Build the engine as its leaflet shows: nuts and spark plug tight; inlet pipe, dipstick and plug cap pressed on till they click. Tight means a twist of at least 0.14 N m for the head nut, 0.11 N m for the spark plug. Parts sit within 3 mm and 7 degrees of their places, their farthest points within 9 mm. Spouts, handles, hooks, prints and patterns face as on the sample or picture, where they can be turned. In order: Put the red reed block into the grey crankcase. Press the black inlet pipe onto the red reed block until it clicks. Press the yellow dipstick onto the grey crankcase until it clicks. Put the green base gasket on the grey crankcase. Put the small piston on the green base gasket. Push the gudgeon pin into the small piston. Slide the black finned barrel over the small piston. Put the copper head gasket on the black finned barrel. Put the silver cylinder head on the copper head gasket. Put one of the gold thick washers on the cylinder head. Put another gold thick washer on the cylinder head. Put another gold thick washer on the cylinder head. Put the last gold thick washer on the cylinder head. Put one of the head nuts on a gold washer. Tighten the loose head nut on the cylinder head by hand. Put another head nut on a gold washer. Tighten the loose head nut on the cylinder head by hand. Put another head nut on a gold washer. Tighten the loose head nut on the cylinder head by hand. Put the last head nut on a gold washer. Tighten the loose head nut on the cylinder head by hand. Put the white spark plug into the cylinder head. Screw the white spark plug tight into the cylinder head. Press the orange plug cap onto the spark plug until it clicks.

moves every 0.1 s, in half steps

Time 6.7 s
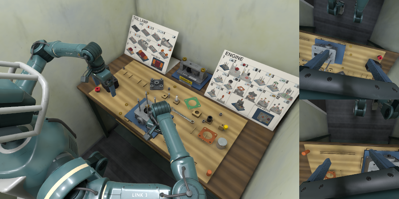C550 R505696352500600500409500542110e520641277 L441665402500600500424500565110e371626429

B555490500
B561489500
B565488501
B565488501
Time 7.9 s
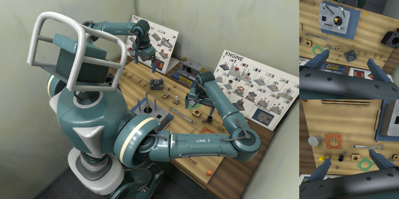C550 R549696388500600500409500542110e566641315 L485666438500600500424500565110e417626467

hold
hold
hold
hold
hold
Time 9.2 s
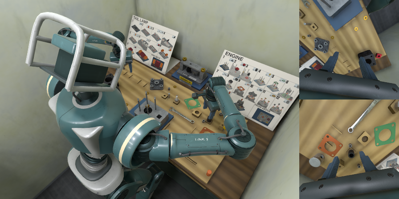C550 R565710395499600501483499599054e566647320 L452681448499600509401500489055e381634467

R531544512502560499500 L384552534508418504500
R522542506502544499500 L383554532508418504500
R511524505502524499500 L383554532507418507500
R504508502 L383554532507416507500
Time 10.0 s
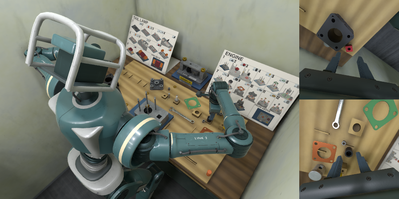C550 R570718397500600502517499599040e566650322 L406705461479598505476500403048e343644444

L455566510501442509500
L476556505499458506500
L494532502501478502500
L500512500
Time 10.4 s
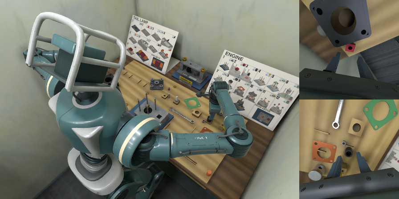C550 R570718397500600502517499599040e566650322 L399716462474597498508500400048e343645443

hold
hold
L500526500
L500552500
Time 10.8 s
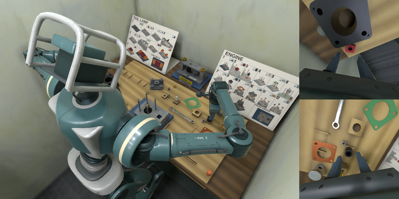C550 R570718397500600502517498599040e566650322 L399718462475597498508501400048e343645444

L499560498498502501500
L502550499
L502528499
L503510500
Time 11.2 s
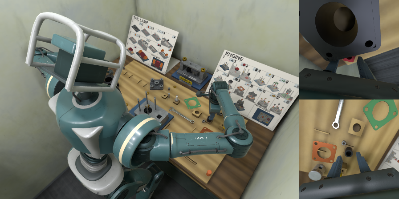C550 R570718397500600502517498599040e566650322 L399728462474597498508500400048e346646446

hold
hold
L500502500500500500494
hold
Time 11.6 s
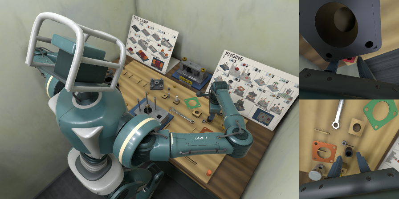C550 R570718397500600502517499599040e566650322 L399728462474597499508501400042e345646446

L500500500
L500498500500502500494
hold
L500500500500500500494
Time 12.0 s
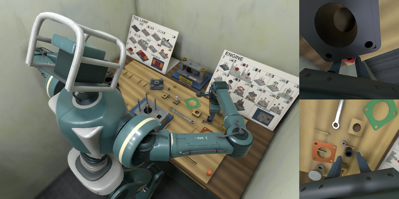C550 R570718397500600502517499599040e566650322 L399728462474597499507501400032e345646446

hold
L500500500500500500494
hold
L500500500500500500494
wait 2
L500474500
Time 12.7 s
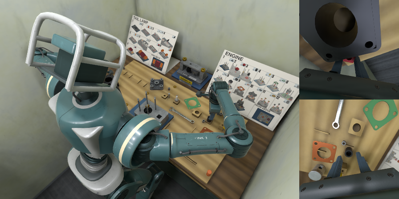C550 R570718397500600502517499599040e566650322 L399728462474597499507500400031e345646446

L502444499499504498500
L511412492499510498500
L526394481498516501500
L548396468500518503500
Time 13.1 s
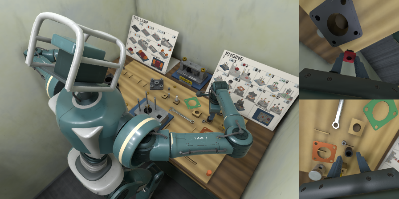C550 R570718397500600502517499599040e566650322 L403709460475597500499500400031e343645444

L571408454501518502500
L590430443500518500500
Re500502500 L599450436498518501500e604490580
L605460430498516501500e630484581
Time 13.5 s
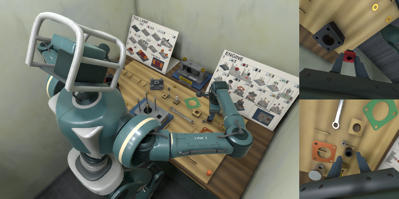C550 R570718397500600502517499599040e566650322 L421695448474597504487500401031e358644457

L605462430500516500500e642480570
L605464430499516498500e652474553
L607464430499516498500e659452536
L607464430499514498500e654428515
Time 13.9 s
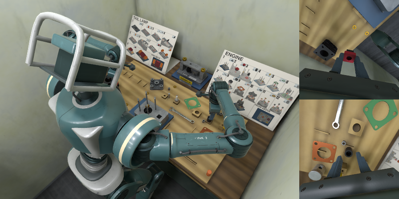C550 R570718397500600502517499599040e566651322 L443688433475597507475500403031e388637469

L606462429499514498500e653434496
L606462429499514498500e648454483
L606464429499516498500e639450467
L607464430499516498500e627440451
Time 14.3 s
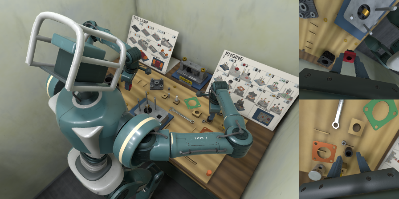C550 R570718397500600501517499599040e566650322 L464680418476597509465500406031e419625466

L607462430499516498500e618452442
L607462430499516498500e614470435
L606468429499516498500e602466426
L603482431499518498500e592464416
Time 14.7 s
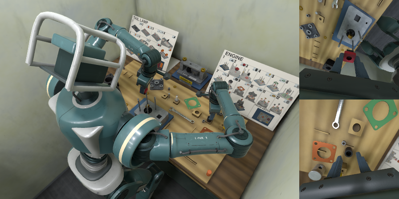C550 R570718397500600502517499599040e566650322 L486673403477597512455500411031e442616452

L599504436500520497500
L577538452500518497500
L552566470499516498500
L528584487499514498500
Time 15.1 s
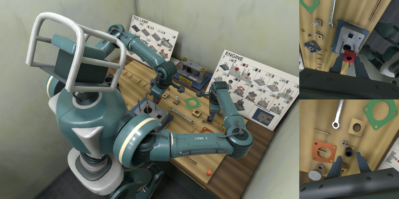C550 R570718397500600502517499599040e566651322 L500682394479597515444500417031e457618439

L514592495499514498500
L504596499500512500500
L501594502500512500500
L501580502500510500500e511548502
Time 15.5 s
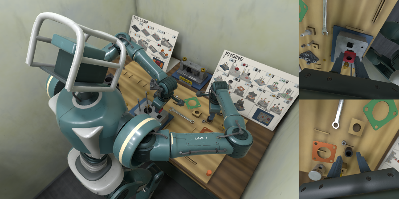C550 R570718397500600502517499599040e566651322 L501701394480597517437500423031e462628439

L501562502499508498500e508542501
L501536502
L500512500
hold
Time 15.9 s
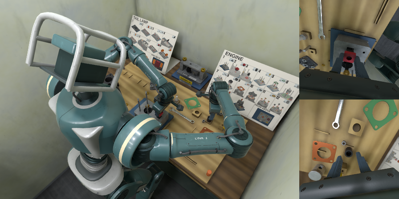C550 R570718397500600502517499599040e566651322 L501708394481597517435500424031e463633439

hold
L500510500
L498522501503500500500
L497526500
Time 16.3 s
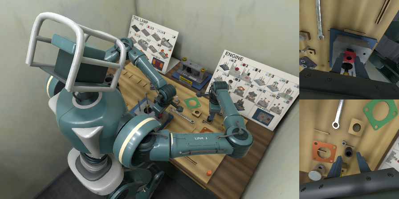C550 R570718397500600502517499599040e566651322 L501710394481597518435501424031e463634439

L500522500
L500520500
L500520500
L500512500
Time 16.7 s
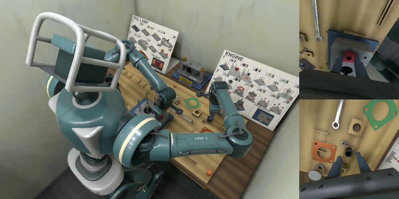C550 R570718397500600502517499599040e566651322 L501715394481597518435501424031e464637438

hold
hold
L500500500500500500510
hold
hold
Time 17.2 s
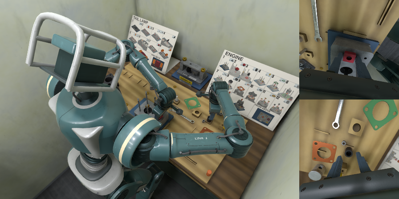C550 R570718397500600502517499599040e566651322 L501715394481597518435501424041e464637438

hold
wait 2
L500492500
L500480500
L500476500
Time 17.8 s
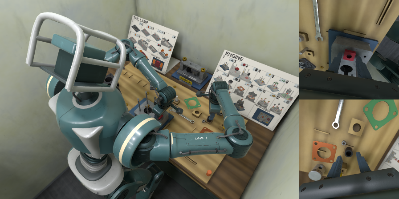C550 R570718397500600502517499599040e566651322 L501712394481597518435501424041e463636438

L500486500
L500496500
hold
hold
R499514498 L500474500500500500494
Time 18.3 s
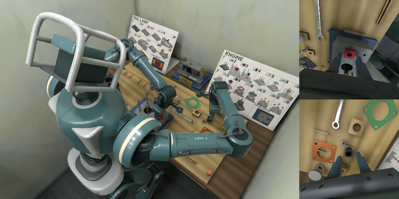C550 R570718397500600502517498599040e566651322 L501711394481597518435501424040e463635438

R499528498497498500500 L500442500501500502500
R499536498 L498404501504500505494
R498534501 L498382504505500506500
R500532500 L495376521506500508496
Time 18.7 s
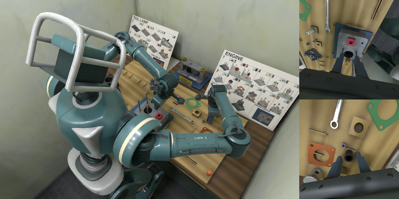C550 R570725397500600500516500599040e565653323 L500690395478595520435501424026e462626438

R500528500 L493392545507500510500e472424498
R500516500 L491446580507500510500e464448516
L491506607507500510500e464490536
R500502500 L489552621507500510500e468524548
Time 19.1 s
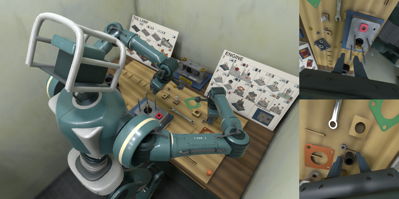C550 R570728397500600500516500599040e565655324 L499683412472593525435500424025e455617441

L490568620506500508500
L490574616506500505500
L489574614506500505500
L489572614506500505500
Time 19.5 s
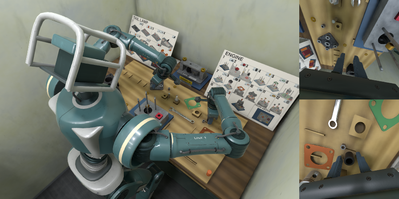C550 R570728397500600500516500599040e565655324 L496698437467590529435500424025e449625450

L492572612506500505500
L492572605506500505500
L492572595506500505500
L494566571506500505500
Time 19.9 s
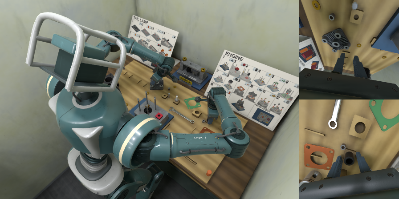C550 R570728397500600500516500599040e565655324 L495713458463587532435500424025e447634455

L498552541
L500530517
hold
L500500500500500500500
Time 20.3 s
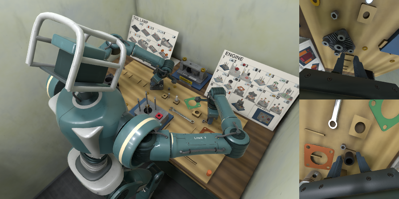C550 R570728397500600500516500599040e565655324 L494718462462587533435501424025e447638455

hold
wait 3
R500500500500500500460
hold
hold
